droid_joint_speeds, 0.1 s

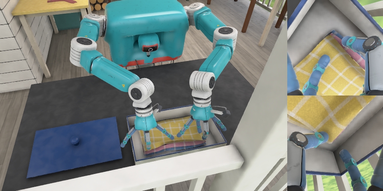R joints 99 33 -91 60 89 -65 55, 667 -130 59, 37 0 -93, 93 -7 37, 28, tips 0 -22 123, 93 0 111, 0 19 123, -92 0 112. L joints 95 24 -80 53 -100 72 46, 668 84 57, 37 0 -93, 93 -7 37, 29, tips 0 22 123, 89 0 114, 0 -21 122, -90 0 114. Torso joints 327. Base. Camera 1098 -215 719, -72 13 -69, 20 98 -3

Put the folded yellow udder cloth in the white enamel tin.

[0.18, 0.27, 0.09, 0.46, 0.06, -0.21, 0.19, 0.73, 0.000, 0.000, 0.000, 0.004, 0.000, -0.014, 0.000, -0.014, -0.007, 0.000, 0.000, 0.000, 0.17, 0.25, 0.06, 0.48, 0.09, 0.27, 0.23, 0.72, 0.000, 0.000, 0.000, 0.000, 0.000, 0.000, 0.000, 0.000, 0.000, 0.000, 0.000, 0.000, 0.000, 0.000, 0.000, 0.00]
